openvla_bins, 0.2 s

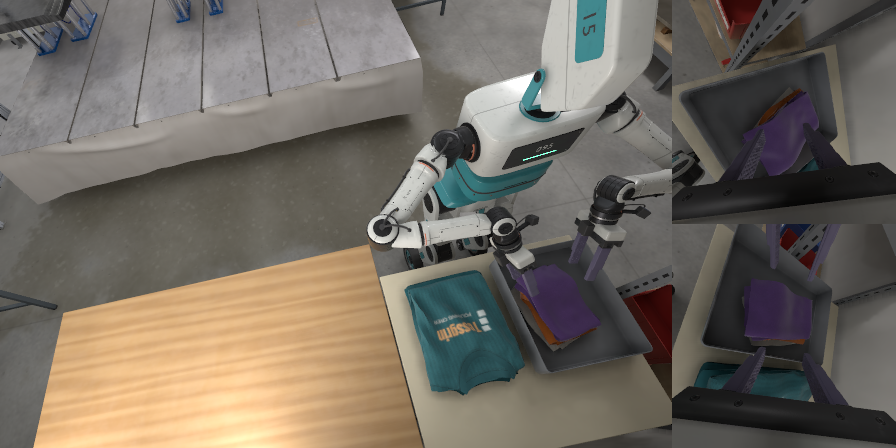R 560 175 942, 53 71 47, 15 47 -87, 69. L 741 132 955, 5 86 50, -5 51 -86, 70. Base. Camera 1154, -12 -46 -88

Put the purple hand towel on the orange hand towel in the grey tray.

123 126 134 123 131 132 137 126 124 133 123 129 131 139 128 128 128
